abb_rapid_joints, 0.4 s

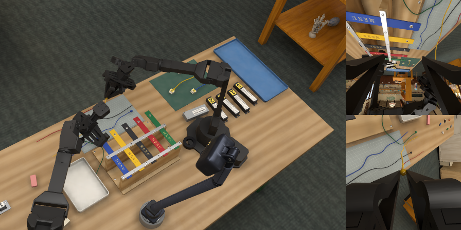R joints 25 5 97 31 54 43, 447 -194 994, 21 56 -80, 45 68 58, 11. L joints 55 22 66 27 64 -48, 319 -38 1034, -6 -62 -78, 99 -11 1, 66. Camera -257 546 2343, 27 -52 -81, -76 -63 15
T_ROB_R: MoveAbsJ [25.3,5.5,96.6,30.7,54.3,43.4], vmax, fine, tool0;
T_ROB_R: g_MoveTo 10.7;
T_ROB_L: MoveAbsJ [54.6,22.3,65.6,26.9,64.1,-47.8], vmax, fine, tool0;
T_ROB_L: g_MoveTo 66.0;

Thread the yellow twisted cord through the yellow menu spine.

T_ROB_R: MoveAbsJ [30.3,-2.7,94.8,23.9,50.3,24.3], vmax, fine, tool0;
T_ROB_R: g_MoveTo 8.9;
